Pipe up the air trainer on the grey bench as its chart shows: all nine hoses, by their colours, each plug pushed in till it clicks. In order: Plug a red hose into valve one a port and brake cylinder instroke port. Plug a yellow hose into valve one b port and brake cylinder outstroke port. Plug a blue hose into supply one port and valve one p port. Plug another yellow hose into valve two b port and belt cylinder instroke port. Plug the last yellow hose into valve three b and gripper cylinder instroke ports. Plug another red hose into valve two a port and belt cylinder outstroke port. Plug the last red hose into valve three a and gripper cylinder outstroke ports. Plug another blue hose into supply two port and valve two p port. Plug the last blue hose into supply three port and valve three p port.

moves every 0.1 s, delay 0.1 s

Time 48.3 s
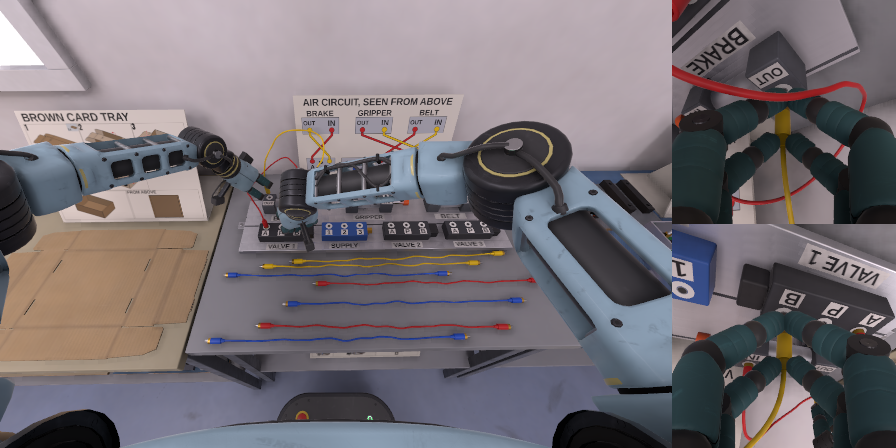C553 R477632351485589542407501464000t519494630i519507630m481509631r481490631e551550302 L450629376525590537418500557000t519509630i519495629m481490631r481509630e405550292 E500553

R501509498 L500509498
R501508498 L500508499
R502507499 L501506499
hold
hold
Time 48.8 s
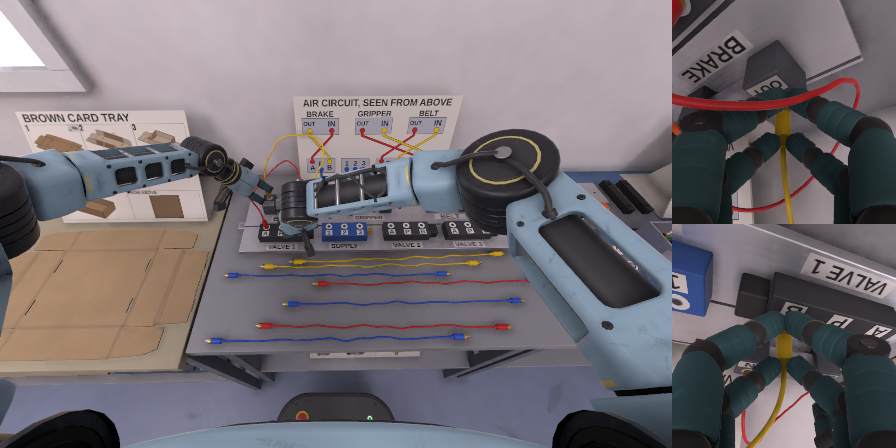C553 R477636351485588545407502464000t519494630i519507630m481509631r481491631e549552302 L450633376526589538418500557000t519509630i519495629m481490630r481509630e405552293 E500553

hold
R501504499 L501504499
R501505499 L501505499
R501507499 L501507499
R501508500 L501508499
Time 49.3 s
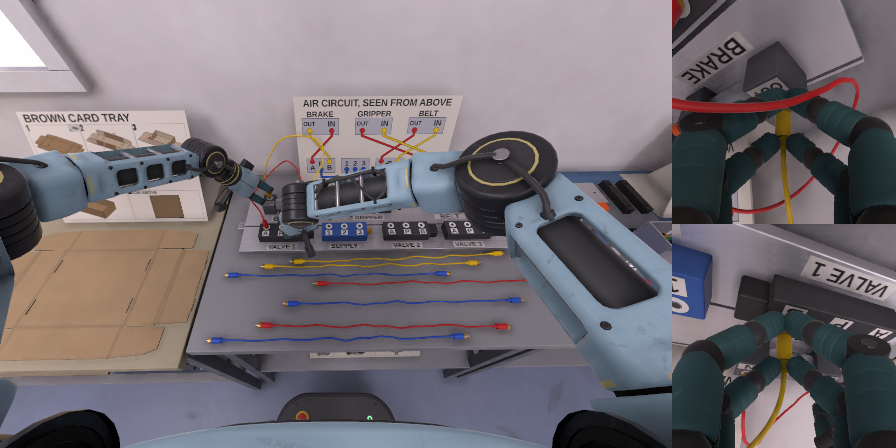C553 R477636351485588545407502464000t519494630i519507630m481509631r481491631e549552302 L450634377527588538418500557000t519509630i519495629m481490630r481509630e405552293 E500553

R501510500 L501509499
R501510500 L500510499
R501510500
hold
hold
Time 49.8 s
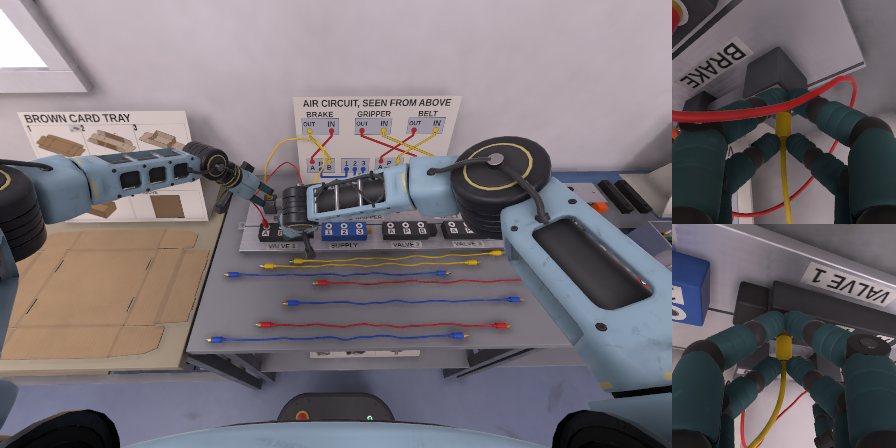C553 R477638352485588546407502464000t519494630i519507630m481509631r481490631e549554303 L450635377527588539418500557000t519509630i519495629m481490630r481509630e406554294 E500553

hold
hold
R502500499 L501495500i500502499
R504494497t500499500i500499499m500498499r500503499 L501483499t500501500i500499500m500501500r500499500
R510484493t500492500i500507500m500505500r500496500 L500461498t500506501i500492501m500495501r500505501
R520473486498499498500t500488501i500512501m500509500r500491500 L500438496499501502500t500510502i500486502m500491501r500509501
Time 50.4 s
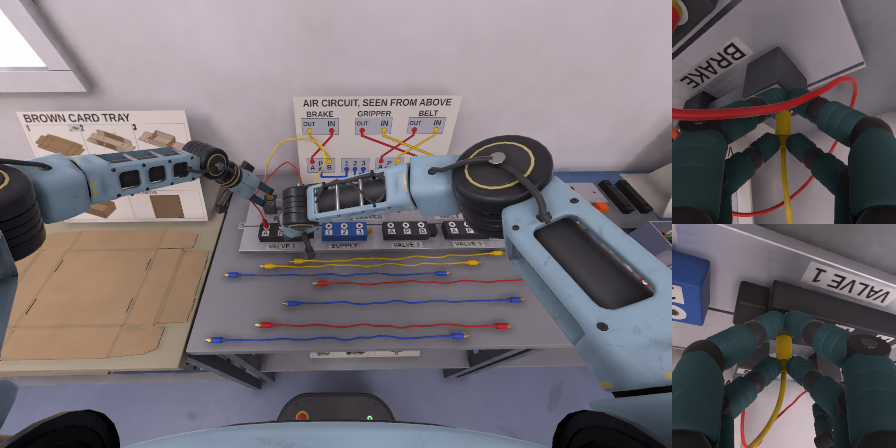C553 R477637351485588545407502464000t519494630i519507630m481509631r481490631e549553302 L450634376527589538418500557000t519509630i519495630m481490630r481509630e406553293 E500553

R535465481493494490500t500489501i500512501m500510500r500490501 L499422491495505511500t500509501m500491501r500510501
R550462477487489480500m500507500r500493500e527465500 L497417486489510521500
R563465478481484473500t500497500e526467498 L495423480485514529500i500496500
R572469479477481468500e523473497 L494433475482515533500
R578475480475480466500r500499500e521479496 L492448469481516536500
